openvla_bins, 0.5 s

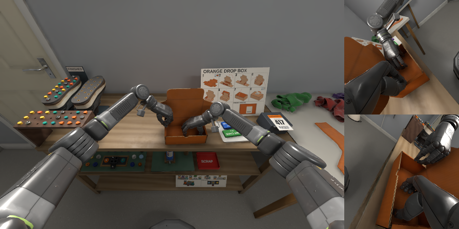R 112 114 741, 0 72 69, -98 -15 15, 60, tips 14 10 124, 21 85 125, 4 84 125, -13 85 121, -27 87 109. L -35 55 706, 3 72 69, -100 3 1, 0, tips 13 -43 123, 20 -49 125, 4 -51 124, -12 -48 121, -28 -50 109. Base. Head 0 42. Camera 1409, 0 -73 -69

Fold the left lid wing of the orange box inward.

128 128 129 128 128 128 172 128 127 128 128 128 128 129 128 127 128 128 128 128 128 128 91 101 129 139 123 70 106 127 153 132 129 104 130 128 110 129 129 110 127 128 109 127 128 128 128 128 128
